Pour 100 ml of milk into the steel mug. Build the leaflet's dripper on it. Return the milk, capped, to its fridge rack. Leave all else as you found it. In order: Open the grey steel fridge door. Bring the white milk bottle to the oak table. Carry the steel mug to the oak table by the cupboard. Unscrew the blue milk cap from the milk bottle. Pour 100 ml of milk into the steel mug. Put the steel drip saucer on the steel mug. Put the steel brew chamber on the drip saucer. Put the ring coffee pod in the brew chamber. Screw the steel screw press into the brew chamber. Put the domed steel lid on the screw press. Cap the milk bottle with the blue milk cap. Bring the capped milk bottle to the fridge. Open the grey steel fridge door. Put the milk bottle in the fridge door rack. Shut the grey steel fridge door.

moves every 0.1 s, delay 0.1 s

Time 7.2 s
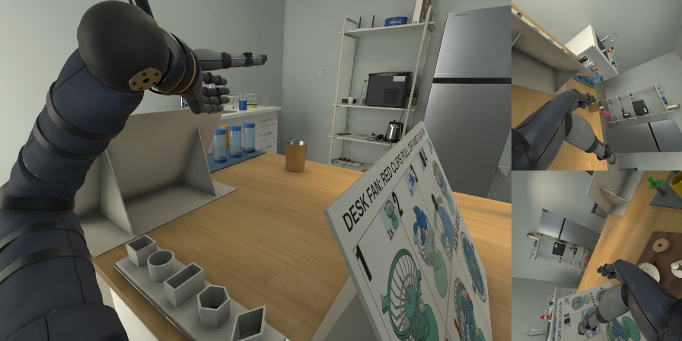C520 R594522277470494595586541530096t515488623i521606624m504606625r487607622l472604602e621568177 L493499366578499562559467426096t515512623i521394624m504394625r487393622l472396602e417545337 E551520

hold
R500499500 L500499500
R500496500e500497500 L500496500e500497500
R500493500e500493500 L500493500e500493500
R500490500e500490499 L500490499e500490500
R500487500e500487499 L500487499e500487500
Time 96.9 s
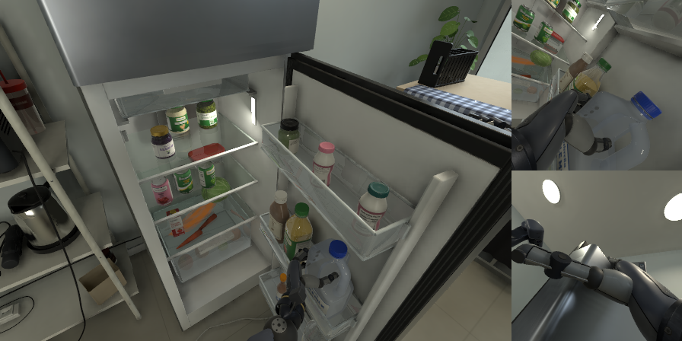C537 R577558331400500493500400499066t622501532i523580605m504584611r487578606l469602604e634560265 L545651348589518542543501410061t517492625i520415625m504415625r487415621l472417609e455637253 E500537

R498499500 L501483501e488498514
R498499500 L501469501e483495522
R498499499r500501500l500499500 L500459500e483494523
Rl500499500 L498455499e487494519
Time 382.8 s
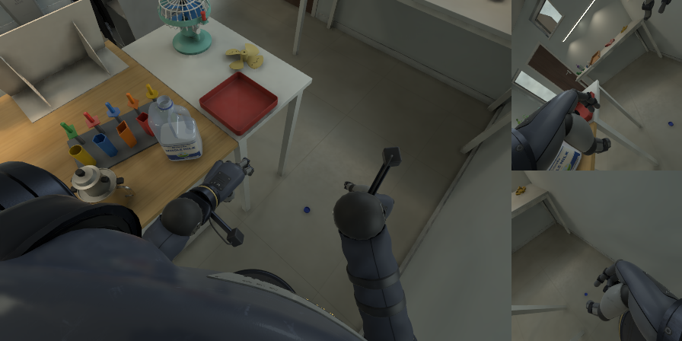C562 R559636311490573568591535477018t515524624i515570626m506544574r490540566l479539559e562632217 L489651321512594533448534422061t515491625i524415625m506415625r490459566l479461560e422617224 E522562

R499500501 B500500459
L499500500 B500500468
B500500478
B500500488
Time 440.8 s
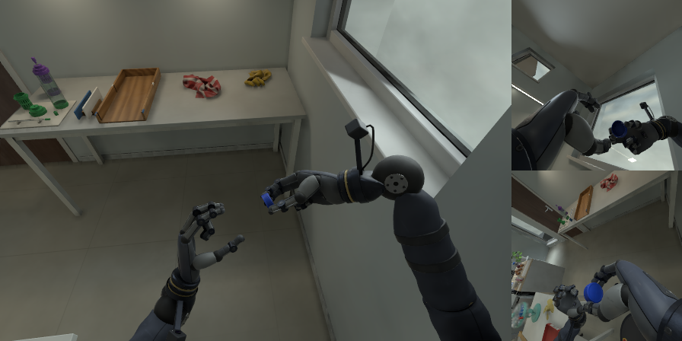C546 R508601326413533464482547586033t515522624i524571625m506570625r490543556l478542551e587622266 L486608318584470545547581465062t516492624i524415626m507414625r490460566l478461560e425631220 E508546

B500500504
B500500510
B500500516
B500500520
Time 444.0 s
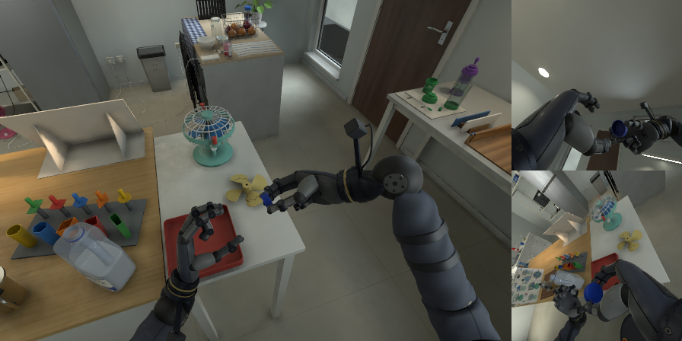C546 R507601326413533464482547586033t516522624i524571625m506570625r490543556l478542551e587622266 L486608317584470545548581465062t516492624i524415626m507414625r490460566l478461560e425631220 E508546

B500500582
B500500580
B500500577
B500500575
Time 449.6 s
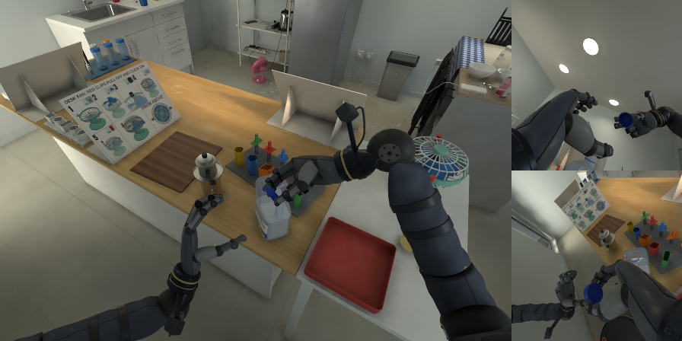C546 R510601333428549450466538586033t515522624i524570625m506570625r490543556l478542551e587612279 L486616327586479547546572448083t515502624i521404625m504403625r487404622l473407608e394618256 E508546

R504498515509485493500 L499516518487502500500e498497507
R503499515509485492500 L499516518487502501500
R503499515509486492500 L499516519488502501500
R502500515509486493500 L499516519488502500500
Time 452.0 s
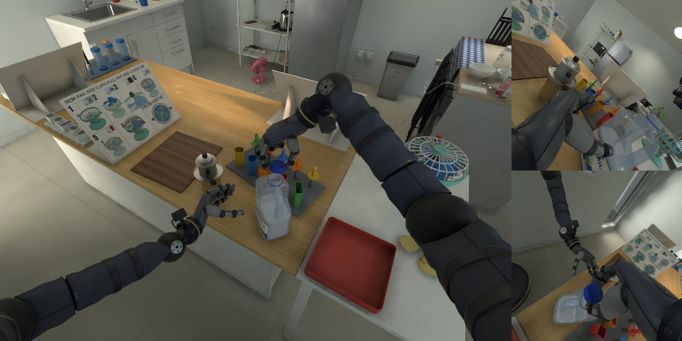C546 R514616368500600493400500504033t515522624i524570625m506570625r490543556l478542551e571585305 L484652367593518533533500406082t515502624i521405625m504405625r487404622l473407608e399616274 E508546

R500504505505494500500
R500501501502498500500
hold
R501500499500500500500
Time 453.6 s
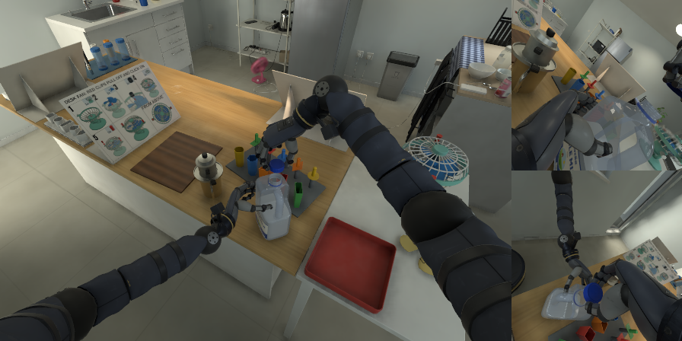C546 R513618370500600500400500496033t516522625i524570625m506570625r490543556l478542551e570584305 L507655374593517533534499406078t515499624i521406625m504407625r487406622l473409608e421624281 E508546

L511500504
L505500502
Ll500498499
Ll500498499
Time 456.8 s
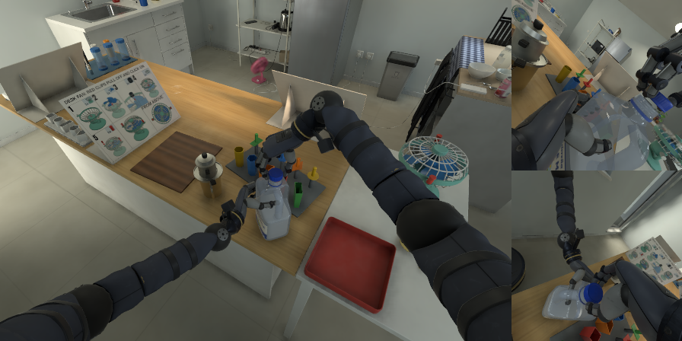C546 R513626370500600500400500496033t515522624i524570625m506570625r490543556l478542551e569588304 L511655376593517534534500406061t516494625i521418625m504418625r488417622l473411609e424624282 E508546

R500507499
R499506499
R499506500
R499505500 Lt500452488
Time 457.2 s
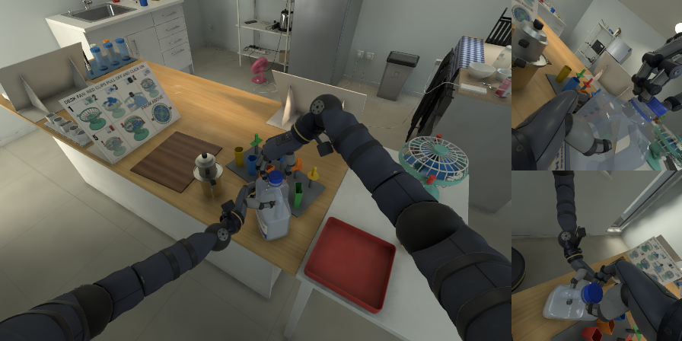C546 R513629370500600500400500496033t515522624i524570625m506570625r490543556l478542551e568589303 L511655376593517534534500406061t516494625i521418625m504418625r488417622l473411609e424624282 E508546

R500503500 L500500500
R501502500
hold
hold
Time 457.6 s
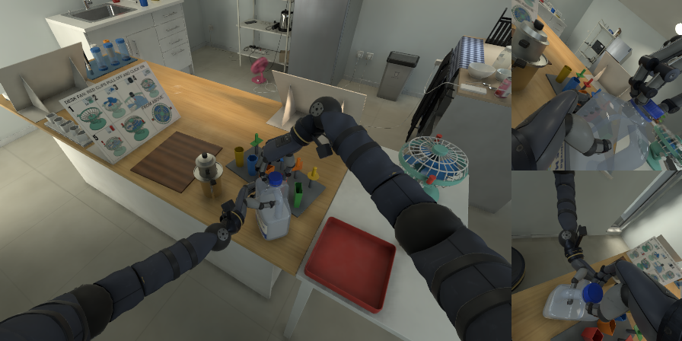C546 R513630370500600500400500496033t515522624i524570625m507570625r490543556l478542551e568589303 L511655376593517534534500406061t515494625i521418625m504418625r488417622l473411609e424624283 E508546

R501502501500521499500
R501502501500542499500
R502502499500550500500
R502502500500551501500
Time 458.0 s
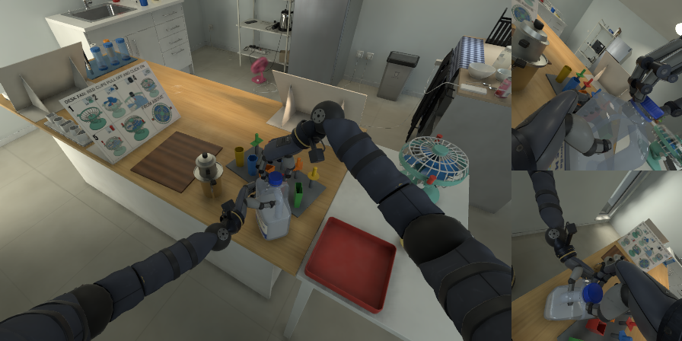C546 R513630370501600500406501534033t515522624i524570625m507570625r490543556l478542551e576597297 L511655376593517534534500406061t515494625i521418625m504418625r488416622l473411609e424624283 E508546

R501502501500552500500
R500502500500552500500t504529491
R500502500501551500500
R501502501501551500500
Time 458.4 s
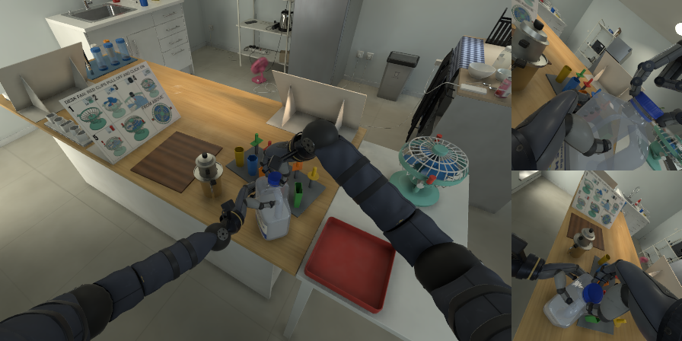C546 R513630370500600499454501589033t514522624i524570625m507570625r490543556l478542551e576605292 L511655376593517534534500406061t515494625i521418625m504418625r488416622l473411609e424624283 E508546

R500501501500552499500
R500501501500552499500
R500501500500552499500e464493510
R500501500500552500500e471477519
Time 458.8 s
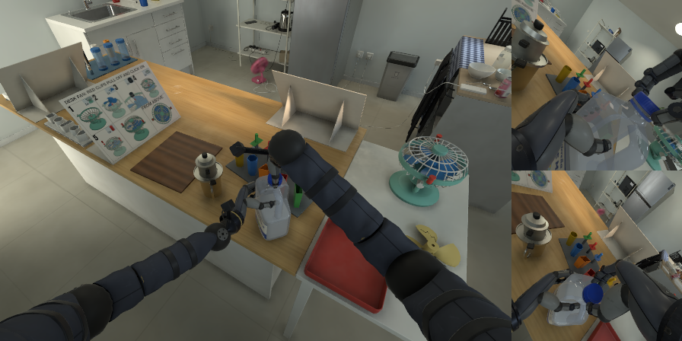C546 R513630370500600500527501596033t514521624i524570625m507570625r490543556l478542551e561606294 L511655376593517533534500406061t515494625i521418625m504418625r488416622l473411609e424624283 E508546

R500501500500551499500t505529491e473465525
R499501500500551499500e469460525 L500500500
R499501501500551499500e464457521
R499501501500548499500e461458514
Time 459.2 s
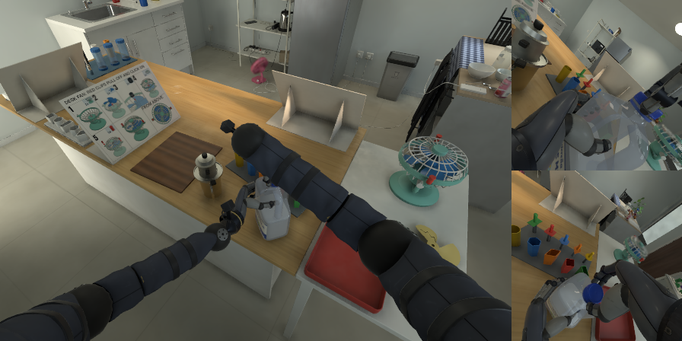C546 R513630370500600500585500553033t514521624i524570625m507570625r490543556l478542551e549590303 L511655376593517533534500406061t515494625i521418625m504418625r488416622l473411609e423624283 E508546

R500500501500531499500t507529491
R500500500500512500500
hold
hold
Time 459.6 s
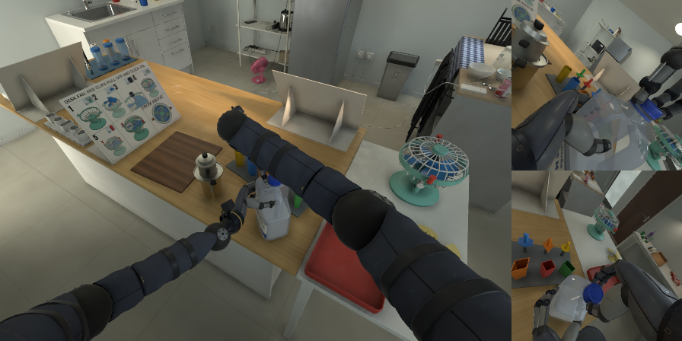C546 R514630370500600500598500519033t515521624i524570625m506570625r490543556l478542551e542584305 L511655376593517533534500406061t515494625i521418625m504417625r488416622l473411609e424624283 E508546

R500500500 Lt499453488l501500500
hold
R500500501
hold
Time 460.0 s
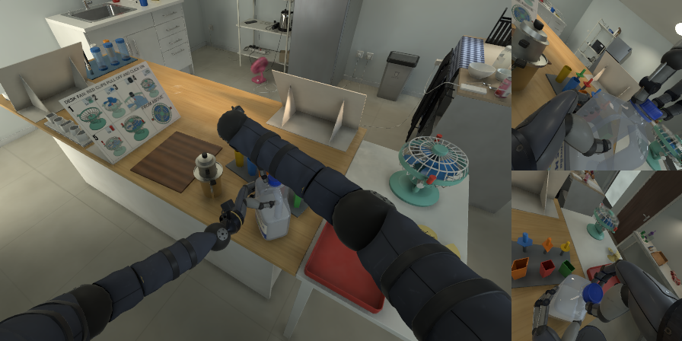C546 R513630370500600500598500519033t515521624i524570625m506570625r490543556l478542551e542584305 L511655376593517533534500406061t515494624i521418625m504417625r488416622l474411609e424624282 E508546

Rt504527493i498486496m500488496
Rt502512498i499493499m500494499
R500500502t500499500i500501500m500501500
Rt500499500i500502500m500502500e500495502
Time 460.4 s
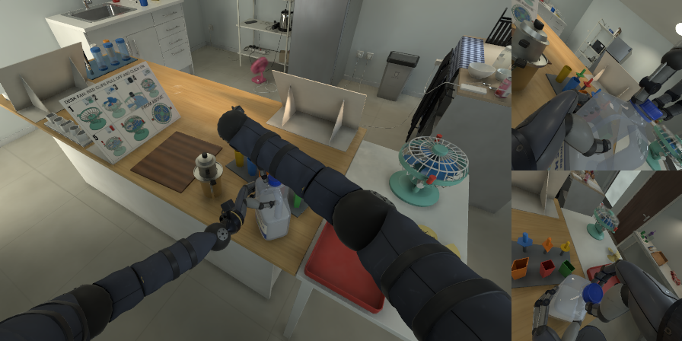C546 R513630370500600500598500519035t515520625i524570625m507570626r490543556l478542551e542584305 L511655376593517533534500406061t515494624i521418625m504417625r488416621l474411609e424624283 E508546

Rt500498500i500503500m500503500
R500500501500499500500t501497500i500504500m500503500
Rt501492500i500509500m500509500r500499502l500499501e503496502
Ri500507500r500499504l501498505
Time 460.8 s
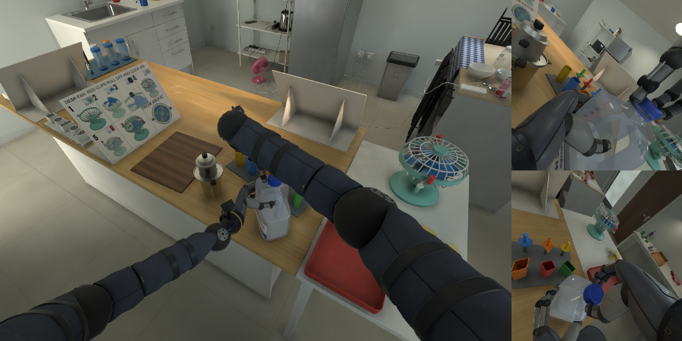C546 R513630370500600500598500520042t515517625i524575625m507574626r490543556l478542551e543582306 L511655376593517533534500406061t515494624i521418625m504418625r488416621l474411609e424624282 E508546

R501499500500499500500t500496500r501497505l501499503e504495503
R500499501501484500500r500499506l501499505e524494505 Lt500453489l499500500
R500499501501464500500t500501500i500501500l501499504e548486509
R501501499499452500500r500501503e559484506
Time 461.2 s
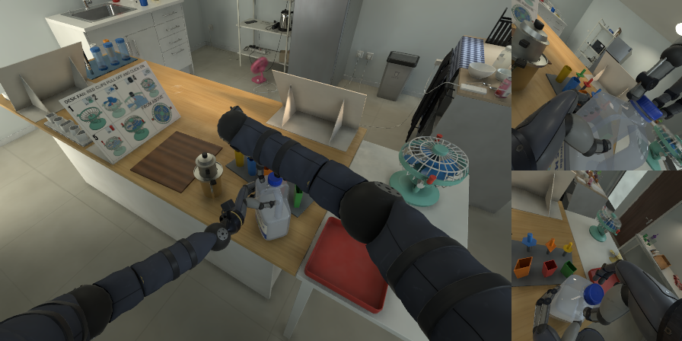C546 R513630371501600501593499536054t515511625i524581625m507581626r490540563l478540556e553579308 L511655376593517533534500406061t515494624i521418625m504418625r488416621l473411609e424624282 E508546

R502502498498448500500r500500502l500500502
R501500499499448501500
R500499500500448501500r500499501l500500501
R500499500500448501500
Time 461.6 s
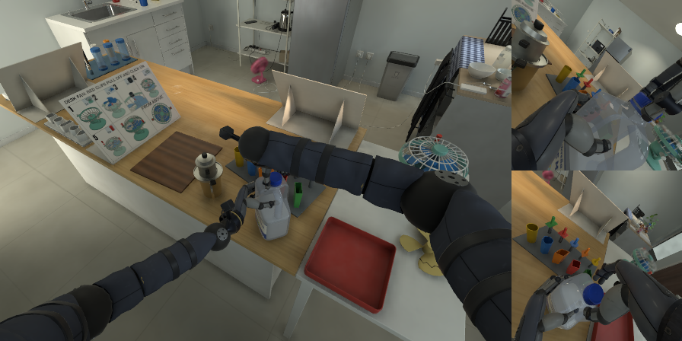C546 R513630370500600500544500590054t515512625i524581625m507581626r490541565l478539559e575576307 L511655376593517533534500406061t515494624i521418625m504418625r488416621l473411609e424624282 E508546

R500499500500447500500e541493489
R500499500500449501500
R500498501500453501500
R500499502500456501500
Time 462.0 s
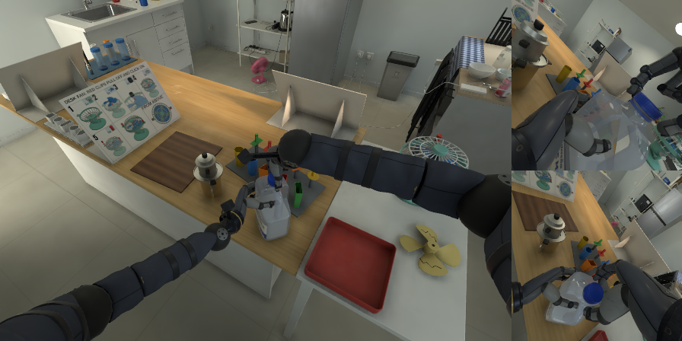C546 R513631369501600499470501595054t515512625i524581625m507581626r490540566l479539559e589573303 L511655376593517533534500406061t515494624i521418625m504418625r488416622l473411609e423624282 E508546

R500498502501459501500
R500498502501462502500
R500498502500463501500
R500500501500463501500
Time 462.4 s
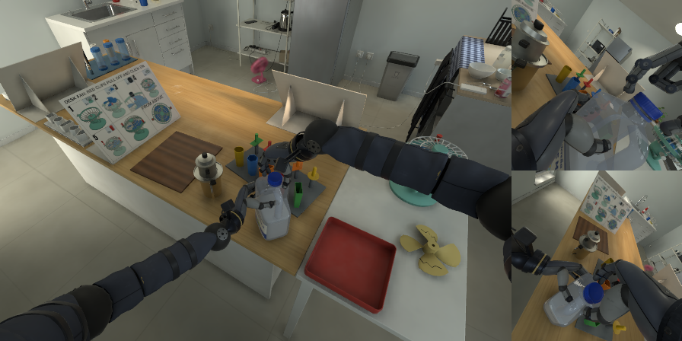C546 R513630370501600500422501562054t515512625i524581625m507581626r490540566l479539559e590573303 L511655376593517533534500406061t515494624i521418625m504418625r488416621l473411609e424624282 E508546

R499500500500462501500
R500500500500459500500
R500500501500456500500
R499500500500465500500
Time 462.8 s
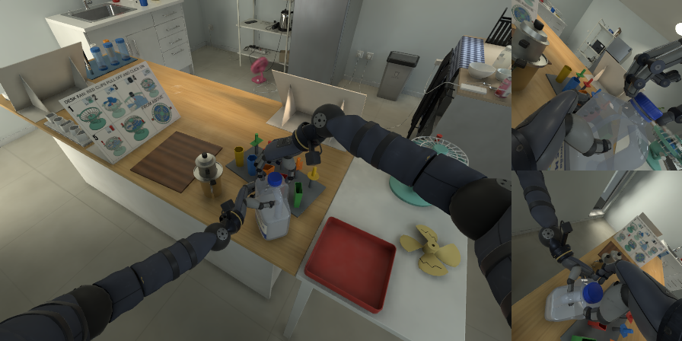C546 R513630370501600500400501508054t515512625i524581625m507581626r490540566l479539559e577576306 L511655376593517534534500406061t515494624i521418625m504418625r488416622l473411609e423624282 E508546

R499499499500483500500
hold
R502500500
hold
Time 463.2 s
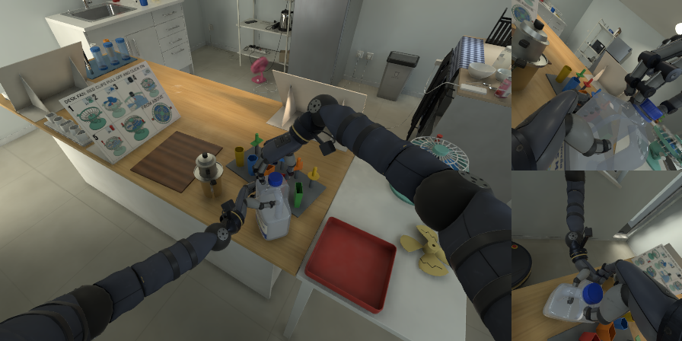C546 R513630370500600500401500485054t515512625i524581625m507581626r490540566l479539559e572575308 L511655376593517534534500406061t515494624i521418625m504418625r488416622l473411609e424624282 E508546

Rt500501500i500499500m500499500
Rt500509500i500491500m500490500
Rt500512500i500488500m500488500
Rt500512500i500488500m500487500
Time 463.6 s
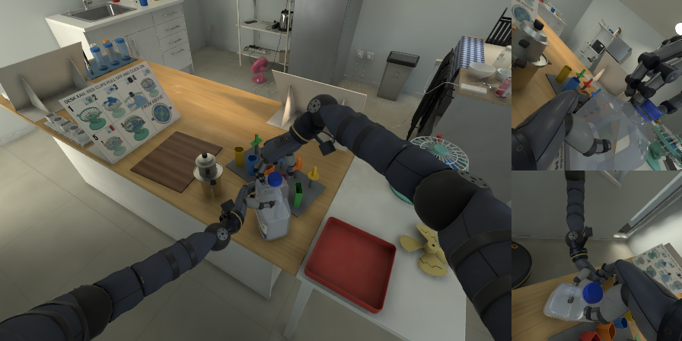C546 R513630370500600500401500485044t515517625i524576625m507575626r490540566l479539559e572575308 L511655376593517533534500406061t515494624i521418625m504418625r488416621l473411609e424624282 E508546

Rt500510500i500496500m500497500
Rt501515496i499493498m499492496r500500499l500500499
R501501500t503530489i498486495m499485493r500500497l501500497
Rt503530489i498484495m499484493
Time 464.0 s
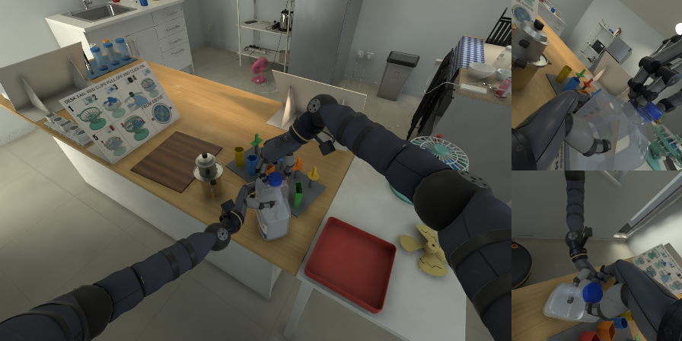C546 R513630370501600500401501485034t515522625i524572625m506571626r490540565l478539559e572575308 L511655376593517533534500406061t515494624i521418625m504418625r488416621l473411609e424624282 E508546

Rt503527491i498486497m500486495r500500497l501501497
Rt504531489i498484496m500484494r500500497
Rt503529491i498485497m500485495l500500498
Rt503527492i498486497m499486495r500500497l500500498
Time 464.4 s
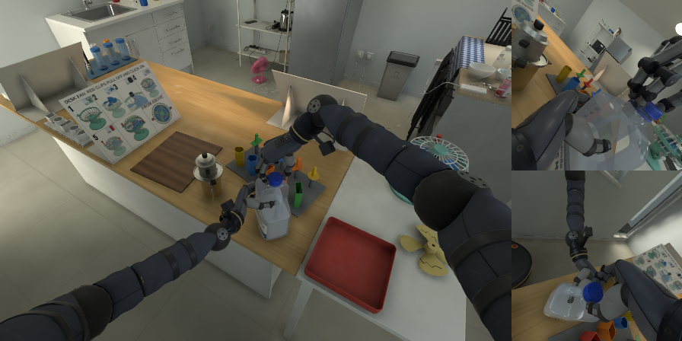C546 R513630370500600500401500485033t515523624i524572625m507571625r490540561l479540555e572575308 L511655376593517533534500406061t515494624i521418625m504418625r488416622l473411609e424624282 E508546

Rl500500498
Rr500501497l500501498
Rt504531489i499484495m500484494l500501498
R500500500500512500500t504535487i498481495m500482493e517499496
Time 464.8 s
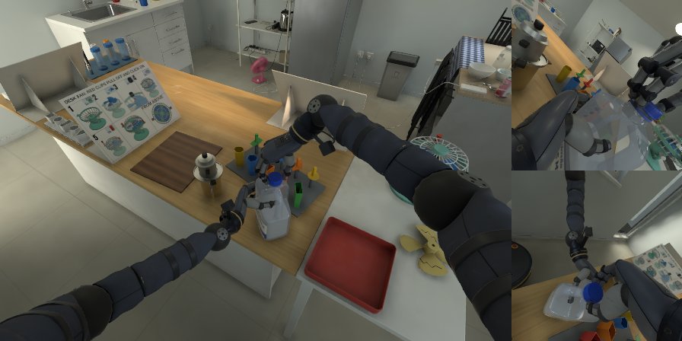C546 R513630370500600500401500485033t515523624i523572625m506571625r490540558l479541553e572575308 L511655376593517533534500406061t515494624i521418625m504418625r488416622l473411609e424624282 E508546

R500500500500531500500t504533488i498483495m500483494r500501499l500501498
R501500500500541500500t503527491i498486496m499487495
R501500499501541501500r499501499
R500500500501539500500t503529490i499485496m500486495r499501499e525489493
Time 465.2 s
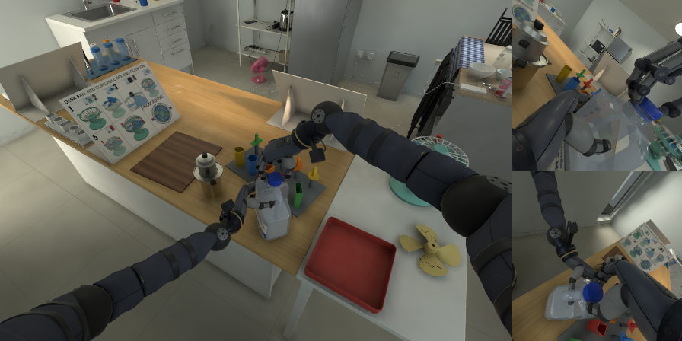C546 R513630370501600500404501529033t515523624i523571625m506570625r490541557l478542551e587575304 L511655376593517534534500406061t515494624i521418625m504418625r488416622l473411609e423624282 E508546

R499500500500538500500t503533488i498483495m500484494r499502499e516492495
R499500499500538501500t504536486i498481495m500482493e508508494
R499499500500537501500t503529491i498485497m499486495e500523493
R500499501500525500500t504533489i498483496m499484494
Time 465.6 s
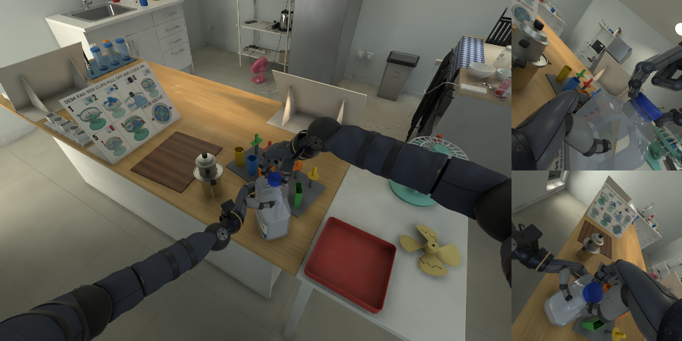C546 R513631370500600500434500575033t514523624i524571625m506570625r489543556l478542550e591578301 L511655376593517533534500406061t515494624i521418625m504418625r488416621l473411609e424624282 E508546

R499499501500510500500t505537486i498482495m499482493
R499499501
hold
R499499500500502500500t505539484i497481494e498506499
